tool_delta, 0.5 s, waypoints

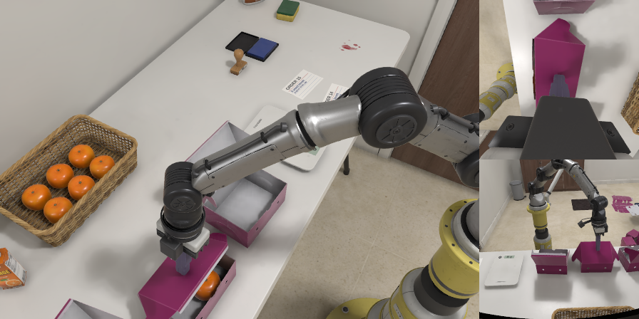R -104 716 343, -10 99 -4, -84 -7 53, 0. Camera 838, 0 76 64, 100 0 0

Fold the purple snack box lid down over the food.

R490541540505490500500
